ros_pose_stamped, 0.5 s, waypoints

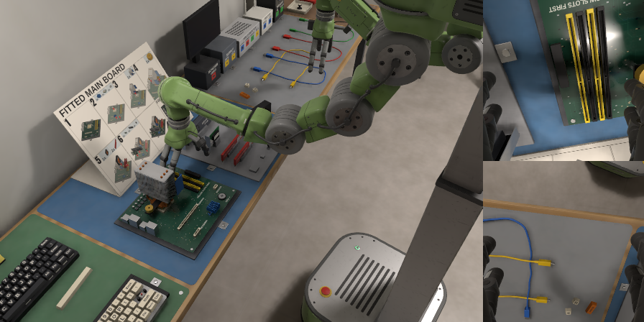R 482 -236 158, -1 0 -100, -34 94 0, 126, tips 18 -74 147, 18 74 147, -18 74 147, -18 -74 147. L 570 362 54, 1 0 -100, 3 100 0, 126, tips 13 69 148, 18 -74 147, -18 -74 146, -18 74 147. Base. Camera -149 958 930, 46 -55 -69, -78 -63 -2
right_pose: {position: {x: 0.4817, y: -0.2364, z: 0.1580}, orientation: {x: 0.175, y: -0.985, z: 0.001, w: 0.003}}
right_gripper: {position: 0.1261}
right_thumb: {thumb_x: 0.0184, thumb_y: -0.0738, thumb_z: 0.1467}
right_index: {index_x: 0.0184, index_y: 0.0736, index_z: 0.1467}
right_middle: {middle_x: -0.0184, middle_y: 0.0736, middle_z: 0.1467}
right_ring: {ring_x: -0.0184, ring_y: -0.0736, ring_z: 0.1467}
left_pose: {position: {x: 0.5705, y: 0.3620, z: 0.0537}, orientation: {x: 0.015, y: 1.000, z: 0.002, w: 0.004}}
left_gripper: {position: 0.1261}
left_thumb: {thumb_x: 0.0134, thumb_y: 0.0687, thumb_z: 0.1484}
left_index: {index_x: 0.0184, index_y: -0.0738, index_z: 0.1466}
left_middle: {middle_x: -0.0184, middle_y: -0.0738, middle_z: 0.1464}
left_ring: {ring_x: -0.0184, ring_y: 0.0744, ring_z: 0.1468}
base: {forward: 0.0000, left: 0.0000, turn_left: 0.000}

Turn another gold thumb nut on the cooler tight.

right_pose: {position: {x: 0.4788, y: -0.2364, z: 0.1595}, orientation: {x: 0.175, y: -0.985, z: 0.001, w: 0.001}}
left_pose: {position: {x: 0.5864, y: 0.3646, z: 0.0517}, orientation: {x: 0.004, y: 1.000, z: 0.001, w: 0.000}}
left_thumb: {thumb_x: 0.0198, thumb_y: 0.0746, thumb_z: 0.1463}
left_index: {index_x: 0.0184, index_y: -0.0747, index_z: 0.1462}
left_middle: {middle_x: -0.0184, middle_y: -0.0736, middle_z: 0.1463}
base: {forward: -0.0008, left: 0.0002, turn_left: 0.003}
